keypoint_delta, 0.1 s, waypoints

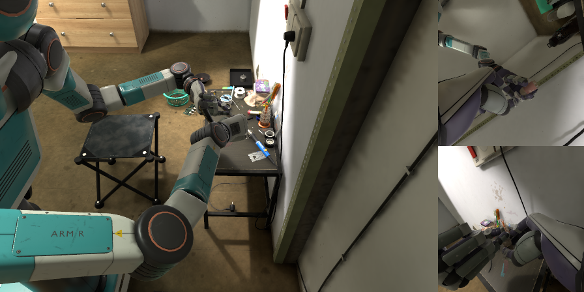R 31 608 703, -21 60 77, 96 -3 28, 14, tips 16 33 122, 24 62 123, 6 62 122, -8 29 66, -17 31 59. L 23 568 712, 96 5 -28, 28 -2 96, 0, tips 17 -43 122, 16 -62 122, 6 -33 75, -8 -30 69, -17 -31 61. Camera 1223, 0 72 70, 100 0 0

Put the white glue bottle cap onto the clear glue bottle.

R497501501515498505489498497t501507498i499496499m500497499r500500499l501500501 L499504501500501500500501500t500495498i500504500m500500502r500500499l501500500
